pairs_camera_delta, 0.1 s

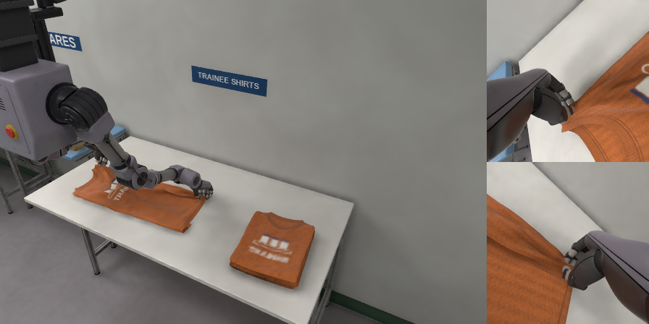R -216 180 1744, -1 84 54, 35 -50 79, 3, tips 17 46 117, 22 62 123, 5 66 123, -13 68 122, -33 69 109. L -769 15 1885, -13 93 33, -44 25 -86, 0, tips 15 -43 122, 21 -58 125, 5 -57 125, -11 -53 122, -29 -53 109. Base. Camera 1900, 2 -85 -53

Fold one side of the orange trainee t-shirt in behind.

R: position x=-2 y=+4 z=-2 rotation rx=-0.4 ry=-0.1 rz=+0.1 grip=-3 thumb thumb_x=+0 thumb_y=+2 thumb_z=+0 index index_x=-1 index_y=-7 index_z=-1 middle middle_x=+0 middle_y=-5 middle_z=+0 ring ring_x=+1 ring_y=-6 ring_z=+0 little little_x=+1 little_y=-7 little_z=+0 | L: position x=+0 y=+0 z=+0 thumb thumb_x=+3 thumb_y=-23 thumb_z=-12 index index_x=-1 index_y=+17 index_z=-7 middle middle_x=+0 middle_y=+9 middle_z=-4 ring ring_x=+0 ring_y=+1 ring_z=+0 little little_x=+0 little_y=+0 little_z=+0 | base forward=+0 left=+0 turn_left=+0.0
